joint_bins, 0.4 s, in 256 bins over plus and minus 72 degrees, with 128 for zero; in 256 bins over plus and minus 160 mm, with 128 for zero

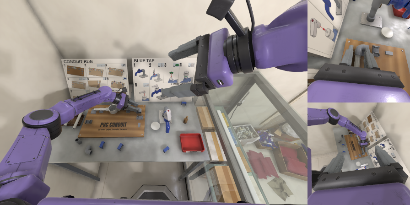R joints 143 61 83 128 111 59 -32, 371 -38 495, 37 73 -58, 92 -17 37, 94. L joints 76 33 73 54 -7 -66 99, 614 132 33, 2 -78 -62, -100 -3 0, 34. Torso joints 829. Base. Camera 127 1 677, 64 2 -77, 2 -100 0

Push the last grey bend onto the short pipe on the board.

128 128 128 128 128 128 128 255 142 155 115 178 101 181 147 93 128 128 128 128
